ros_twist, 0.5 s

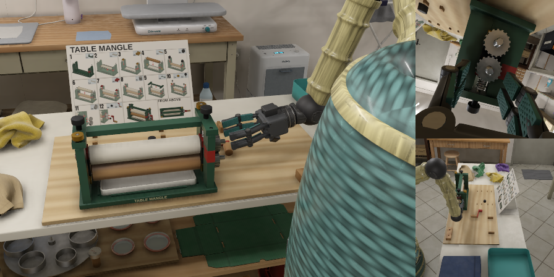R 545 -442 152, 67 71 -21, -73 68 -3, 58. Base. Camera 65 462 706, 46 -74 -49, -84 -54 2

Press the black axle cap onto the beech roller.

twist: {linear: {x: 0.096, y: -0.060, z: 0.107}, angular: {x: -0.72, y: 0.16, z: 0.09}}
gripper: {position: 0.054}
cmd_vel: {linear: {x: 0.000, y: 0.000}, angular: {z: 0.000}}
